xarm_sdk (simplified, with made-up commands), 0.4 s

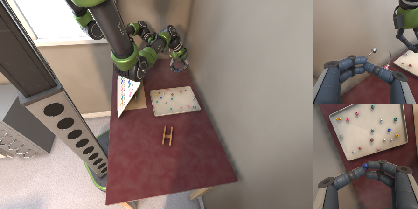R 554 -107 158, -2 -12 -99, -75 66 -6, 2, tips 0 -10 129, 12 11 131, -12 6 129. L 629 64 231, 63 -77 -14, -72 -51 -47, 0, tips 0 3 129, 12 -6 132, -12 -6 132. Base. Camera -38 -600 732, 42 49 -77, 78 -63 2
right.set_servo_cartesian([554.1, -107.4, 158.0, -176.3, -5.9, -131.9])
right.set_gripper_position(13)
right.move_thumb(0.0, -10.1, 128.9)
right.move_index(11.5, 11.5, 131.1)
right.move_middle(-11.5, 6.3, 129.3)
left.set_servo_cartesian([629.0, 63.9, 231.1, -106.1, -60.6, -126.6])
left.set_gripper_position(0)
left.move_thumb(0.0, 2.8, 129.3)
left.move_index(11.5, -6.1, 131.9)
left.move_middle(-11.5, -6.4, 132.0)
base.move(0.0, 0.0, 0.0)

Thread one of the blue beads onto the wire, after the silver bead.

right.set_servo_cartesian([574.9, -25.5, 229.5, -177.0, -9.0, -119.3])
right.set_gripper_position(0)
right.move_thumb(0.0, -7.1, 127.1)
right.move_index(11.5, 7.6, 129.0)
right.move_middle(-11.5, 6.3, 128.7)
left.set_servo_cartesian([629.2, 64.0, 231.0, -106.1, -60.6, -126.6])
left.move_thumb(0.0, -2.2, 125.3)
left.move_index(11.5, -0.1, 127.9)
left.move_middle(-11.5, -0.4, 128.0)
